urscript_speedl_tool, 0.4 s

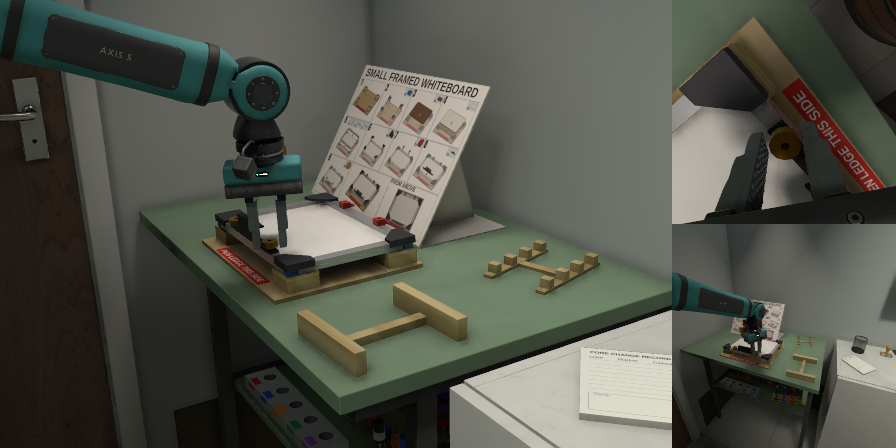R -117 391 1115, 2 100 1, -100 2 -4, 28. Base. Camera 1258, -1 32 95, 100 5 0

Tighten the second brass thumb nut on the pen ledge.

speedl(in_tool([-0.001, 0.001, 0.001, 0.00, 0.00, -2.04]), a=5)
rq_move(191)
set_base([0.000, 0.000, 0.000])
